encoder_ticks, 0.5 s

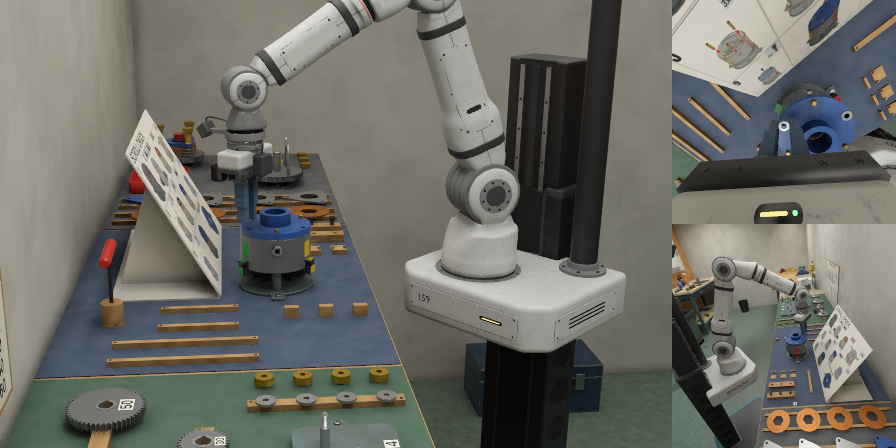R joints 28 13 110 0 56 44, 464 -215 141, 0 0 -100, -95 -31 0, 15. Torso joints 439. Base. Camera 1477 1013 611, -68 -67 -29, -71 71 1
2367,2197,3304,2048,2691,2549,15,439,0,0,2048

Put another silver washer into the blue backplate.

2365,2204,3309,2048,2679,2551,0,439,0,0,2048
